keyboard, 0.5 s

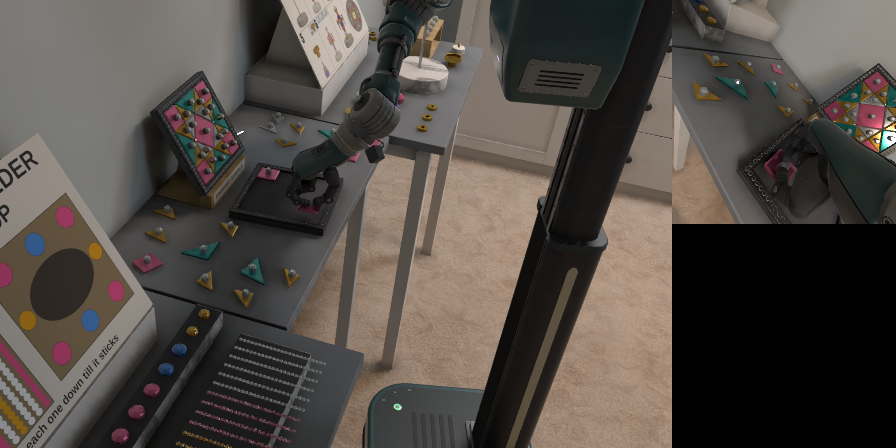R 10 799 1131, -5 100 -2, -98 -5 -17, 2, tips 18 34 106, 19 57 108, 7 44 64, -10 42 57, -22 41 52. Base. Camera 1640, 5 60 80, 100 -8 0

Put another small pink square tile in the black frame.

> f11 w1 x2
